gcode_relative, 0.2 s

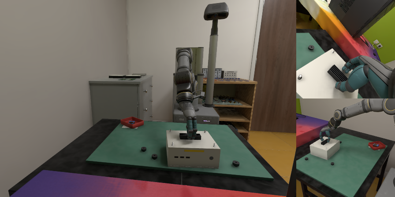R 626 -22 766, 1 1 -100, 99 13 1, 35, tips 13 15 105, 20 63 105, 6 63 106. Base. Camera 1182 -65 1010, -96 -19 -21, -20 98 0

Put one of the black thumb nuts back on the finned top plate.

G91 G1 X4.2 Y-15.0 Z21.6
